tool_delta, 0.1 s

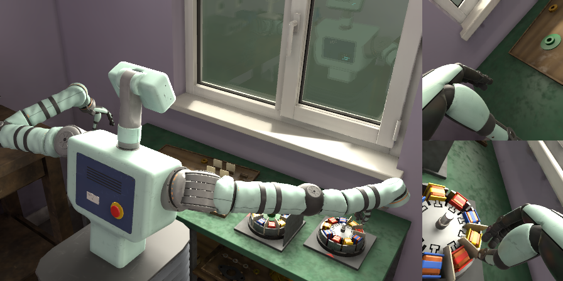R 519 930 1132, -1 100 -1, -23 1 97, 9, tips 12 29 104, 20 50 105, 5 50 105. L -429 812 1550, 0 100 0, -58 0 -82, 81, tips 13 10 103, 18 -89 104, 3 -90 105. Base. Camera 1782, 1 49 87, 100 -1 0

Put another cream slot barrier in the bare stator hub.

R501499479500500500501t500499500i500501500m500501500 L500500500500500500500 B500500500
